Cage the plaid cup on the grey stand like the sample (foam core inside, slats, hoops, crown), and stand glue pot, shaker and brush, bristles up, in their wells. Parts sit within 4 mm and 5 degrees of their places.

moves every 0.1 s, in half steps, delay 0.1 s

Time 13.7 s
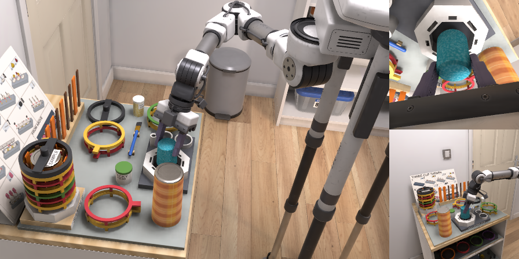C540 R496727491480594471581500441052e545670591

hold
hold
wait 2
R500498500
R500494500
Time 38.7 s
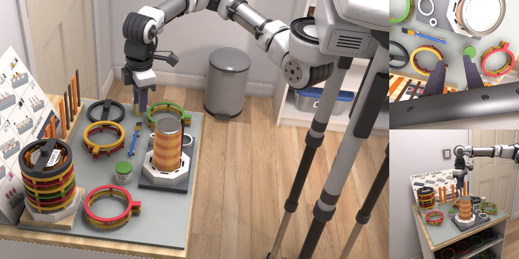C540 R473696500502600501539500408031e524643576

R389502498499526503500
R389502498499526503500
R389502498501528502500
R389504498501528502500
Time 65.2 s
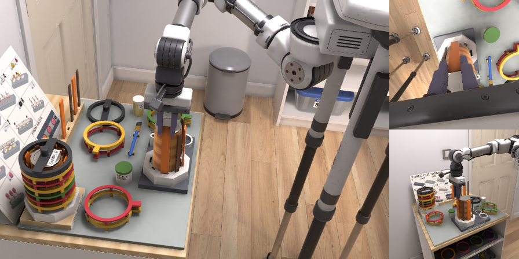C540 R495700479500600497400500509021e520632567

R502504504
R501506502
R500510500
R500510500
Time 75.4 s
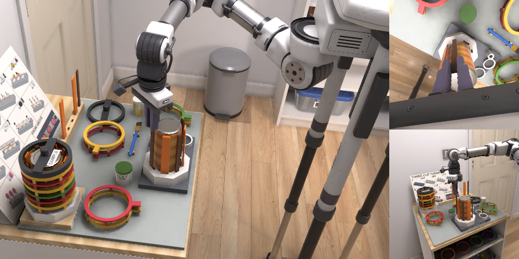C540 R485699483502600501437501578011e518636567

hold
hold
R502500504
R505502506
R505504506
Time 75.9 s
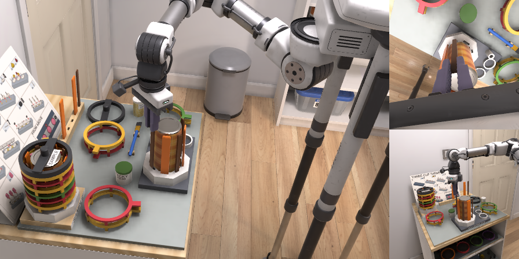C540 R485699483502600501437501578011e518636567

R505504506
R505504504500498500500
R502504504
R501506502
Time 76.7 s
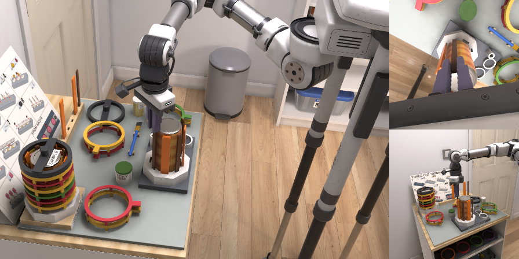C540 R487702484502600501436501577011e519637568

R500510500
R500510500
R500510500
R500512500
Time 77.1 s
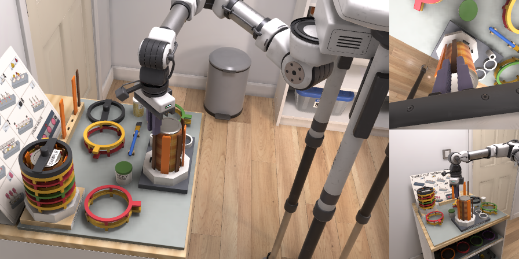C540 R487704485502600501436501577011e519638568

R500512500
R500510500
R500508500
R500510500
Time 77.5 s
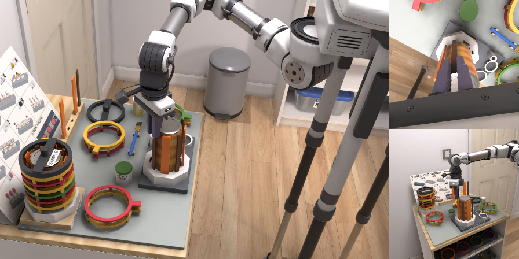C540 R487706485502600501436501577011e518639569

R500510500
R500510500
R500510500
R500512500
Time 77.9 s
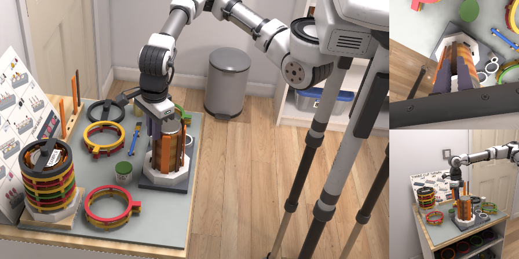C540 R487708485502600501436501577011e518640568

R500510500
R500500500
hold
hold
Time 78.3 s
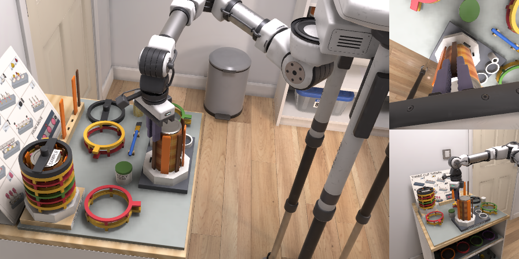C540 R487709484502600501436501577011e518641568

hold
hold
hold
R500500500500500500510
R500500500500500500509
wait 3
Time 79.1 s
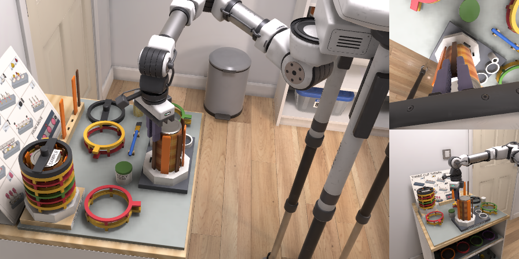C540 R487709485502600501436501577011e518641568

hold
R500498500
R500480500
R498458501500502500500
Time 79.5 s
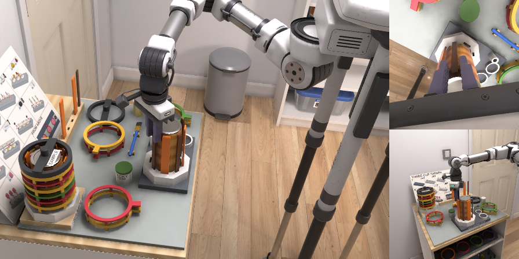C540 R487709484502600501436501577020e518641568

R482448509500506500500
R461452520501512502511
R434466534500522500500
R414478542500528500500
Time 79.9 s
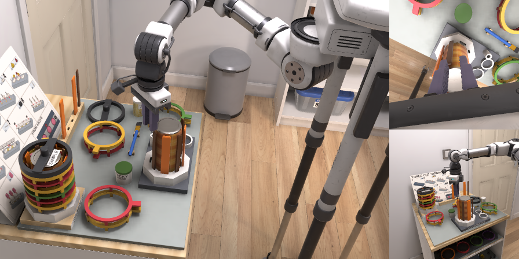C540 R483700487502600501440500580020e519636569

R405490546500530500500
R403498547501532502500
R403500547501532502500
R403500547499532503500
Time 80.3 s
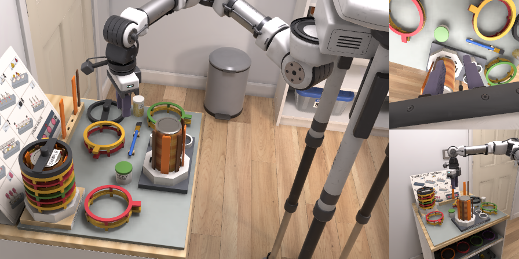C540 R463697496502600501459500591031e518636567

R403502547499532503500
R404502549501532502500
R403502547501530502500
R403504547501530502500
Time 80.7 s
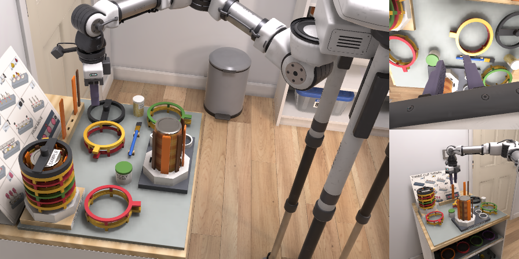C540 R446697505501600500479500598031e514638563

R405512546501530502500
R410518544501530502500
R433528532501522502500
R460536518501512502500
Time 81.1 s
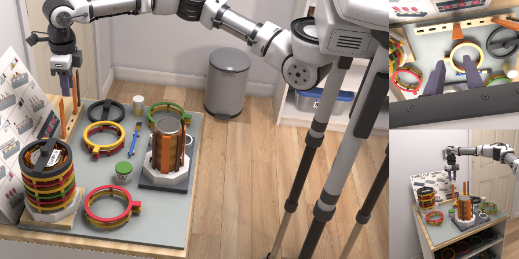C540 R423699517501600500504500600031e506642552

R482526509501506502500
hold
hold
hold
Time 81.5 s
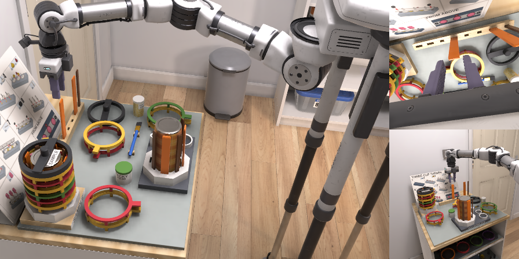C540 R418704519501600500510499600031e504645549

R499514498
R497526499
R497536499
R497536499
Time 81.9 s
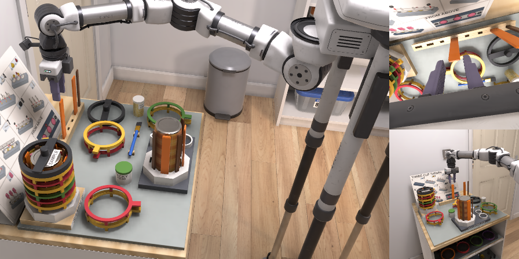C540 R418706519501600501510499600031e503647549

R499534498
R498528501
R498516501
hold
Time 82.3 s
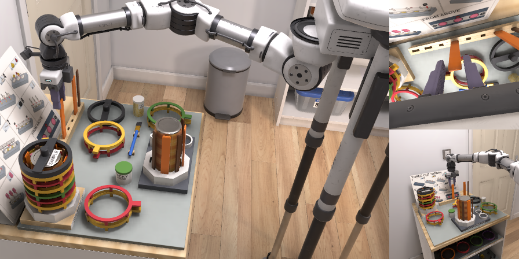C540 R417713519501600501509499600031e503650549

hold
R502500499500500500469
hold
hold
hold
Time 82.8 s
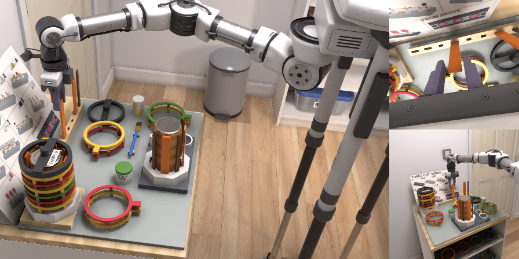C540 R418714519500600501509499600023e503651549

hold
hold
R498490501
R498470501
R502452499
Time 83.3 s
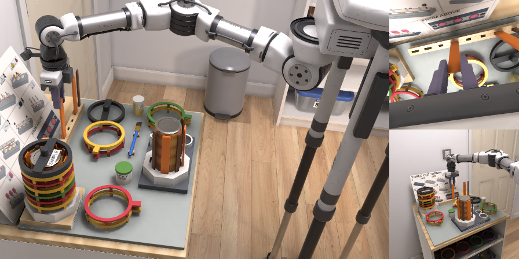C540 R417712519501600501510499600021e503650549

R507444496
R522448491
R546456481
R571464473
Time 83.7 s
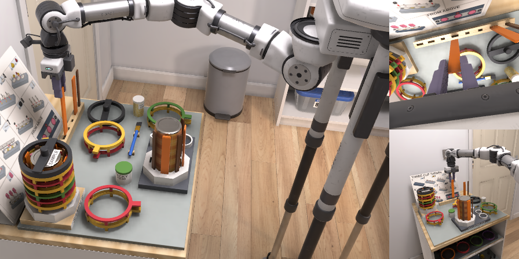C540 R420702518500600501510499600021e504645550

R586472467
R594480463
R594484461
R595486463
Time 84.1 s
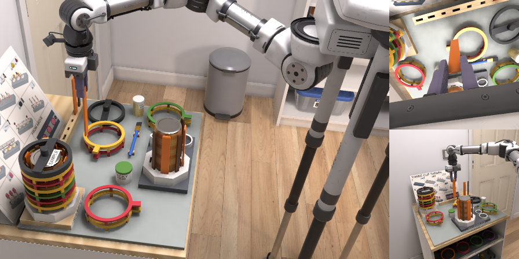C540 R439696510500600501510499600021e513638561

R597486462e532484533
R597486462
R596488460500500496500
R594490461
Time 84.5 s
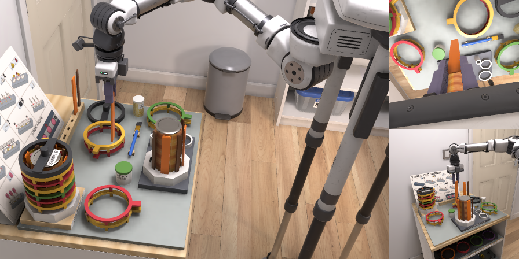C540 R459693502500600500510500600021e520633568

R593494462
R580506468
R558528477
R538538487
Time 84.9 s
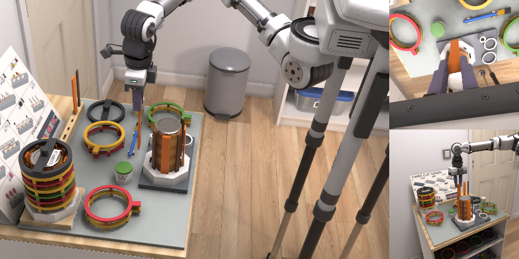C540 R475692496501600501510499600021e525629571

R526534494
R517522498
hold
R502502499
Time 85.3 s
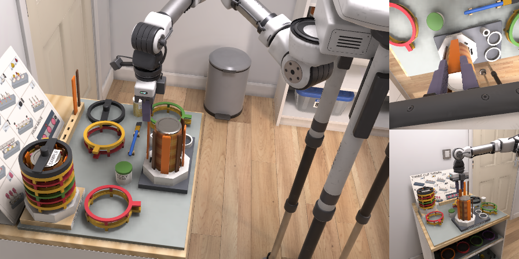C540 R482699494502600500510500600021e525631572

hold
hold
R503500501
R507502501498500501500
R510502502
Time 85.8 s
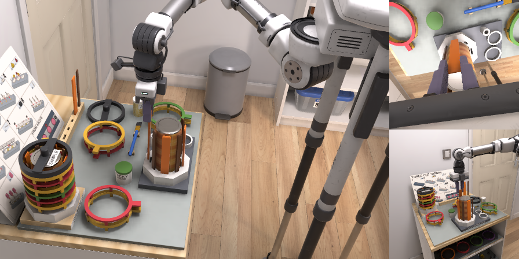C540 R482699494502600500510500600021e525631572

R508504503498500501500
R505506502
R502508499
R502510499
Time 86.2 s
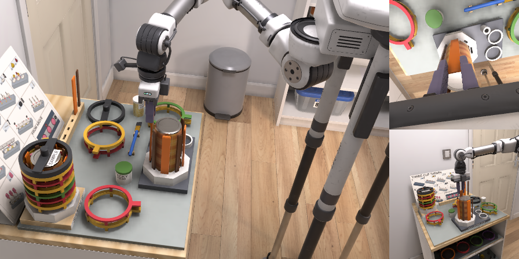C540 R484700494501600499510501600021e527632574

R500510500
R500510500
R500510500
R500510500
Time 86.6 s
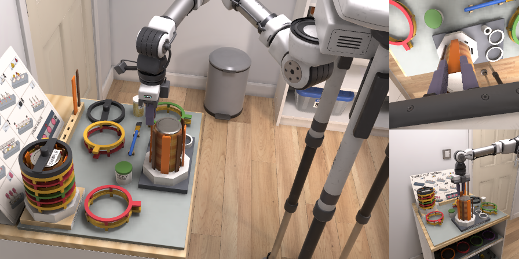C540 R484703494501600499510501600021e526632574

R500510500
R500510500
R500510500
R500510500
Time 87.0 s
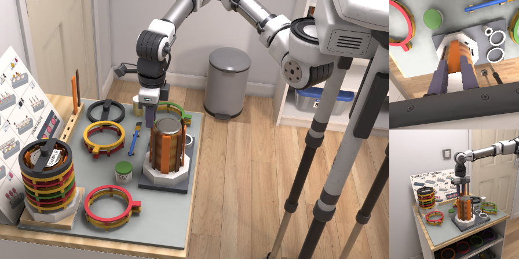C540 R484705494501600499510501600021e526633574

R500510500
R500510500
R500510500
R500512500
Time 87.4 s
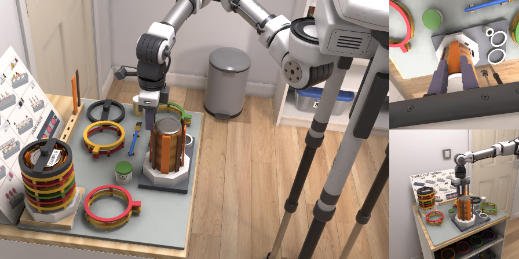C540 R484707494501600499510501600021e526634574

R500512500
R499510498
R499510498
R500500500
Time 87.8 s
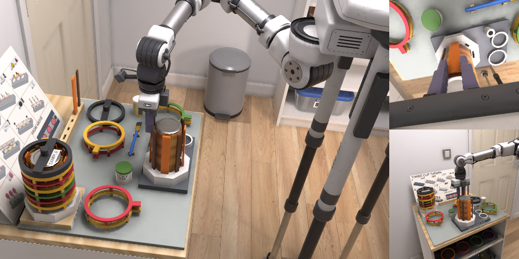C540 R484709494501600499510501600021e525635574

hold
hold
hold
hold
hold
